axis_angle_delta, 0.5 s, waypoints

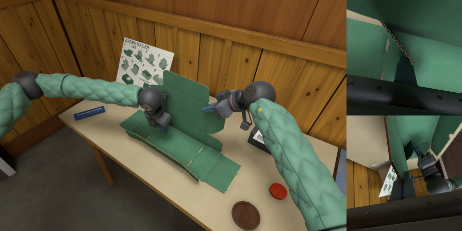R 870 -107 205, 2 77 -64, -100 2 0, 3. L 816 69 33, 24 -4 -97, -3 -100 3, 0. Base. Camera 361 -347 697, 57 45 -69, 60 -80 -2

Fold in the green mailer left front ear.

right position: 0.0 0.1 -0.4; rotation: -0.87 -0.47 -0.14 0.2; gripper: 0.0
left position: -4.9 8.7 0.7; rotation: -0.34 0.94 -0.07 10.8
base: 0.0 0.0 0.0
